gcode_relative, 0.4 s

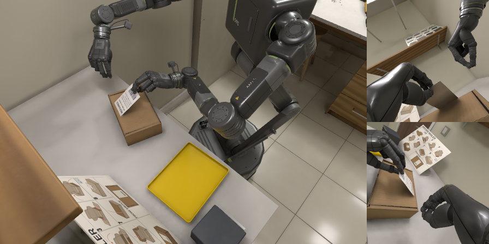R 606 -76 971, 8 23 -97, 36 90 24, 0, tips 16 42 123, 24 50 125, 6 49 125, -10 41 60, -22 41 55. L 520 43 969, 90 10 -42, -42 -5 -91, 0, tips 15 -43 123, 23 -52 125, 6 -52 124, -10 -43 55, -22 -41 51. Base. Camera 572 712 1664, -20 -55 -81, -94 33 1

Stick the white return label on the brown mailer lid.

T1 G91 G1 X-6.5 Y80.3 Z-18.0 A0.1 B0.2 C0.0 S0.5
T2 G91 G1 X-14.4 Y-0.9 Z-26.4
